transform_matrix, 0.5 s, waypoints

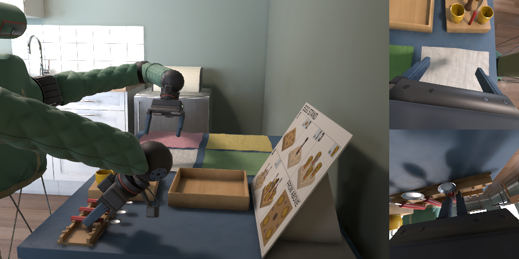R 578 -333 25, -70 -8 -71, 11 -99 0, 11. L 592 182 119, -2 -57 -82, -100 4 0, 109. Base. Camera 976 -1058 419, -20 95 -22, 98 21 2
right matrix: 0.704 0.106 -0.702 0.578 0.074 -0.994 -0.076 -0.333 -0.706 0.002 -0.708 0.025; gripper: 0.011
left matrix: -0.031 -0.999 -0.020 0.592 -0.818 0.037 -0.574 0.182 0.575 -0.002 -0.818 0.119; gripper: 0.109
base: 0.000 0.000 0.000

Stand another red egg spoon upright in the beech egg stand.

right matrix: 0.671 0.238 -0.702 0.582 0.256 -0.963 -0.082 -0.325 -0.696 -0.125 -0.707 0.079; gripper: 0.007
left matrix: -0.031 -0.999 -0.020 0.591 -0.818 0.037 -0.574 0.182 0.574 -0.002 -0.819 0.119
